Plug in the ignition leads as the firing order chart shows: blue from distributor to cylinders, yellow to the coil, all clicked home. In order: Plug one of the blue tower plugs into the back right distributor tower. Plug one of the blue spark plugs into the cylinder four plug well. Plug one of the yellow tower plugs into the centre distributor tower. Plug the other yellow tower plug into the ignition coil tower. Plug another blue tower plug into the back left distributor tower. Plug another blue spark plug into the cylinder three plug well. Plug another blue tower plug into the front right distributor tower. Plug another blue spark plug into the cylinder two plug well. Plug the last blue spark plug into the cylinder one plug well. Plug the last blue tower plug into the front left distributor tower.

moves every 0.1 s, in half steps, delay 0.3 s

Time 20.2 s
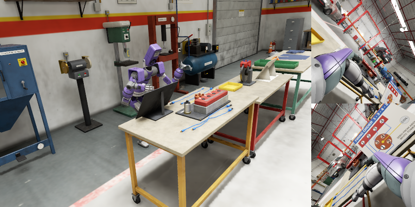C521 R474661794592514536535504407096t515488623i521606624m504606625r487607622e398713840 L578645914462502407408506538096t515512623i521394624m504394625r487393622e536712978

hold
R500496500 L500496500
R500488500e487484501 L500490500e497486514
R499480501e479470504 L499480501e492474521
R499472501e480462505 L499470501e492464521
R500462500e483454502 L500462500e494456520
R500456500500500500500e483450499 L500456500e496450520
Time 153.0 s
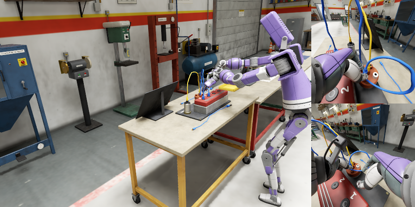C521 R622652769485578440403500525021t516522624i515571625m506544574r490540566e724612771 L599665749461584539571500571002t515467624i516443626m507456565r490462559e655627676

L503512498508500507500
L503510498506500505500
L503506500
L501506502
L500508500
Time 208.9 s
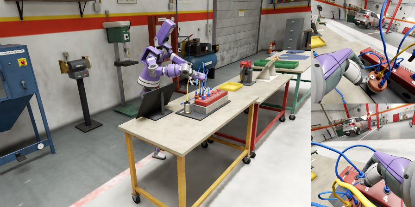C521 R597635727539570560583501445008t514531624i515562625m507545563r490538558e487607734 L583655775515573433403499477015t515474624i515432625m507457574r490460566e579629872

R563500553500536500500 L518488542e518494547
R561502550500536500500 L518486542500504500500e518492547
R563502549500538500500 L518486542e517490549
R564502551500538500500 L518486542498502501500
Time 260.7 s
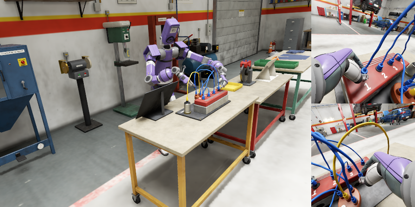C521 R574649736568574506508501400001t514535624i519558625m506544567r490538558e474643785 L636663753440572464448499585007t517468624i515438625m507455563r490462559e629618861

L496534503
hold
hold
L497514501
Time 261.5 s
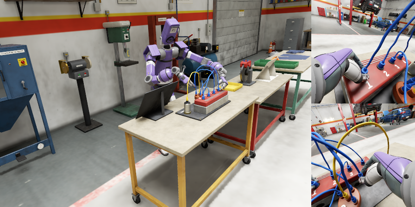C521 R574650736567574506508501400001t514535624i519558625m506544567r490538558e474644785 L637666753440572464448500585007t518469624i516438625m507455563r490462559e628620860

L499496502
hold
hold
hold
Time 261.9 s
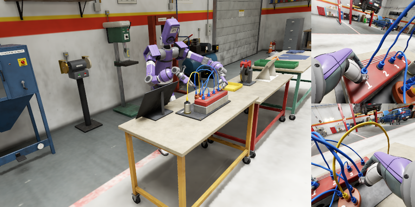C521 R574649736568574506508501400001t514535624i519558625m506544567r490538558e474644785 L636666753440572465448499585007t516468624i515438625m507455563r490462559e629619860

Lt501489497i502511497
Lt501500500i500501500
Lt500501500i500499500
Lt500501500i500499500
Lt500502500i500499500
Lt500502500i500498500
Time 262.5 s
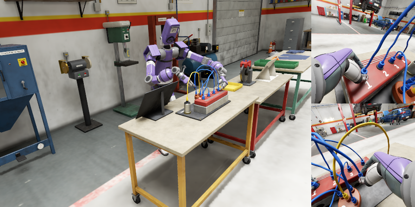C521 R574649736568574506508501400001t514535624i519558625m506544567r490538558e474643785 L636665753440572465448499585008t516469625i515437625m507455563r490462559e629619861

Lt500507500i500492500m500500503r500499503
Li500493500m500501507r500499504
Li500496500m499502508r500499504
Lm499500506r500498504
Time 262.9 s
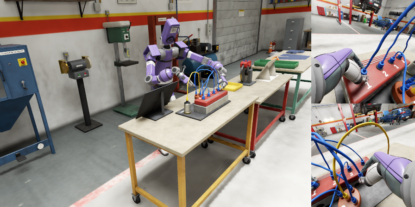C521 R574649736568574506508501400001t514535624i519558625m506544567r490538558e474644785 L636665753440572465448499586015t515473625i515432625m507455564r490462560e629619860

Lm500500504
Lr500499502
Lm500500502
hold
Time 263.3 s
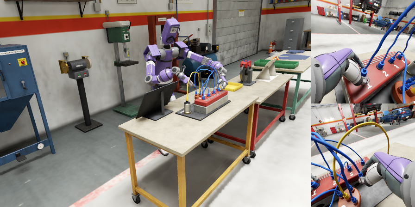C521 R574649736568574506508501400001t514535624i519558625m506544567r490538558e474644785 L636665753440572465448499586020t515478625i515428625m506457572r490460565e629619860

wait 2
L504496502
L512488507
L523478513
L532472517
R499504511500504500500 L534468521
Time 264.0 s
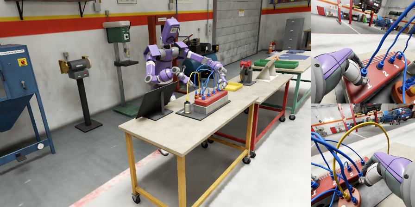C521 R574649736568574506508501400001t514535624i519558625m506544567r490538558e474644785 L637665754440572465448499585020t515478625i515428625m506457574r490460566e629618861

R493508528500510500500 L531468519500502500500
R489514553500518500500 L522476514499504502500
R486518575500526500500
R490520581502532501500 L500498500
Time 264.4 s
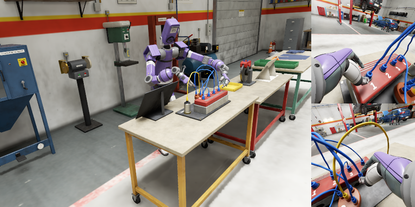C521 R574650738568573504506501400001t514535624i519558625m506544567r490538558e474645787 L644658758440572465448499586020t515478625i515428625m506457574r490460566e631615864

R498518574502534501500e533538543 L496500498498502499500
R509512558504534500500e547526535
R521510544507534499500e565520531 L496500498500502500500
R533506527510534499500e579512527 L497496496500502500500
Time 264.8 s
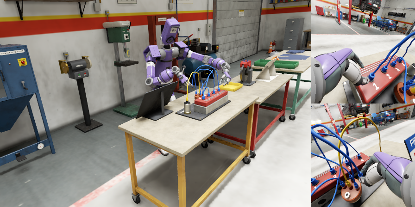C521 R571653751567573493488501401001t514535624i519558625m506544567r490538558e475653794 L645656759439571465450499586020t515478625i515428625m506457574r490460566e631615863

R541504516511534497500e588502523 L496498495500502500500
R548504508511534497500 L496496495500502500500
R549514502510532499500 L496498498500502500500
R544524499507524499500
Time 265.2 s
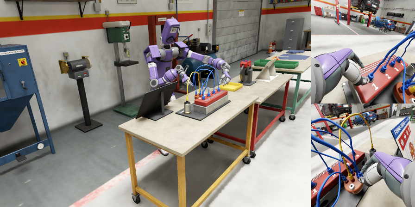C521 R576656760564573478461507408001t514535624i519558625m506544567r490538558e493657802 L645656758439572466451500587020t515478625i515428625m506457574r490460566e631615863

R533534493504512500500 L500500500
R518534492
R511528492
R506516497
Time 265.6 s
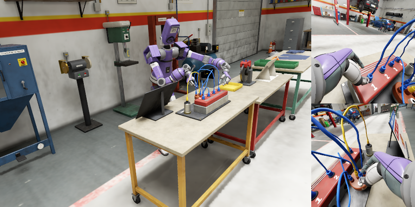C521 R585658760560574471444513418001t514535624i519558625m506544567r490538558e505656806 L644655758438571467452500588020t515478625i515428625m506457574r490460566e631615862

R503506499
hold
hold
hold
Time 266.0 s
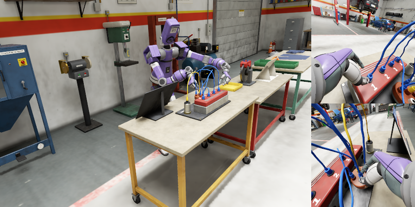C521 R588664759560575470443514419001t514535624i519558625m506544567r490538558e507656808 L644655758439571467452500588020t515478625i515428625m506457574r490460566e631615862

hold
R501504498501502503500
R501508498503502504500
R501508498
R500506500
R500506500
